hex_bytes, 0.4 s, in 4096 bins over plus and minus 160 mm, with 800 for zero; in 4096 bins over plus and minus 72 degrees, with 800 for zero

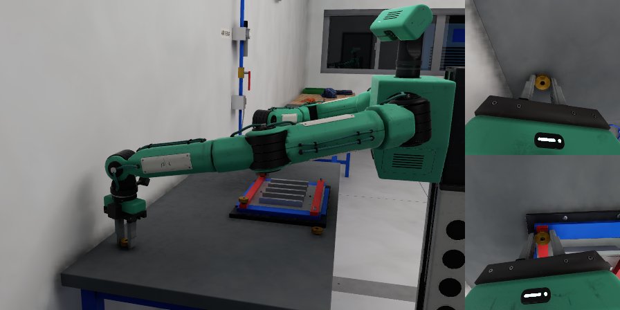R 124 449 1632, 0 100 0, 99 0 -12, 31. L -276 489 1073, -1 100 1, 83 1 -55, 30. Base. Camera 1356, 0 23 97, 100 -1 0

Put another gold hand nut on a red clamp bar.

7FA7FF8018068023C7977800800800800800800D92800800800
